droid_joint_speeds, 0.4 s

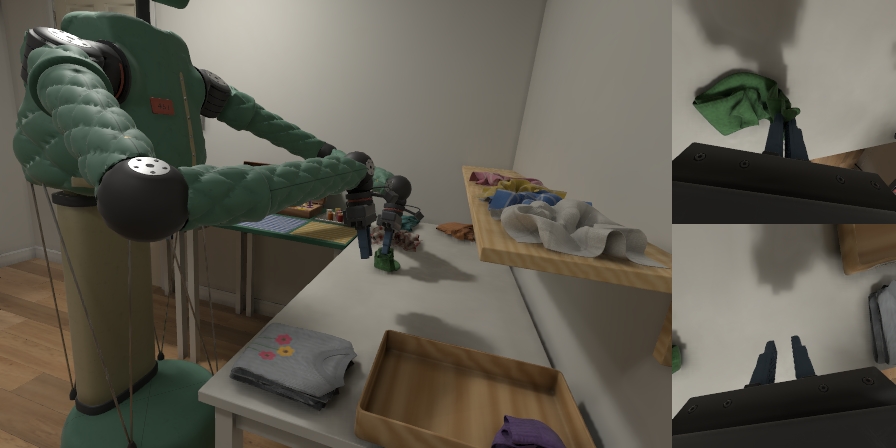R joints 65 28 -78 105 -126 95 73, 754 -15 924, 24 -9 -97, -2 -100 9, 22. L joints 55 52 -70 99 -97 73 36, 759 258 849, -3 -33 -94, -9 -94 33, 5. Torso joints 752. Base. Camera 931 -849 1213, -29 92 -25, 94 32 8

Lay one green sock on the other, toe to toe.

[0.00, 0.00, 0.00, 0.00, 0.00, 0.00, 0.00, 0.80, -0.12, 0.10, 0.13, -0.06, 0.30, -0.17, -0.18, 1.00, 0.000, 0.000, 0.000, 0.000]
